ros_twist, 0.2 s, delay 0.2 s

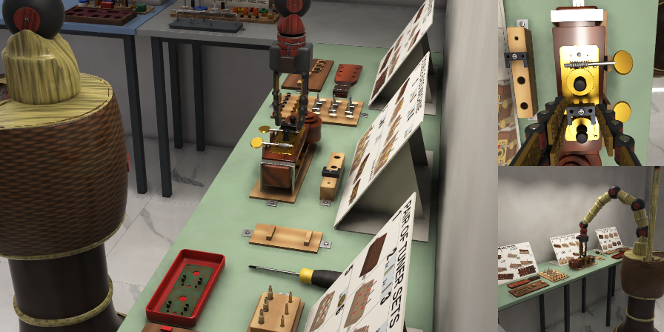R 587 -69 136, 0 0 -100, -91 41 0, 39. Camera 243 -1487 779, 15 87 -47, 98 -17 0

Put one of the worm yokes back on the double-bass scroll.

twist: {linear: {x: -0.001, y: 0.000, z: -0.048}, angular: {x: 0.00, y: 0.00, z: -0.04}}
gripper: {position: 0.034}
